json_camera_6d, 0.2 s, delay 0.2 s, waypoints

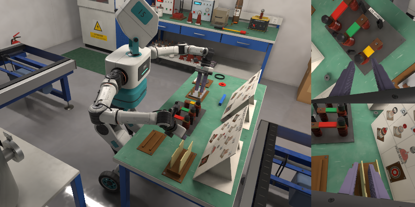R 136 168 1199, 39 39 83, 74 41 -54, 26. L 301 -95 1594, -20 95 24, -47 -31 83, 43. Base. Camera 938, 6 -83 -56
{"right": {"position": [0.136, 0.168, 1.199], "rotation": [0.553, -0.823, 0.131, 0.738, 0.411, -0.535], "gripper": 0.026}, "left": {"position": [0.301, -0.095, 1.594], "rotation": [-0.861, -0.054, -0.505, -0.467, -0.306, 0.830], "gripper": 0.043}, "base": [0.000, 0.000, 0.000]}

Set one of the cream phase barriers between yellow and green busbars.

{"right": {"position": [0.126, 0.185, 1.179], "rotation": [0.427, -0.878, 0.217, 0.862, 0.322, -0.392], "gripper": 0.026}, "left": {"position": [0.303, -0.109, 1.609], "rotation": [-0.679, -0.032, -0.734, -0.713, -0.209, 0.669], "gripper": 0.043}, "base": [0.000, 0.000, 0.000]}
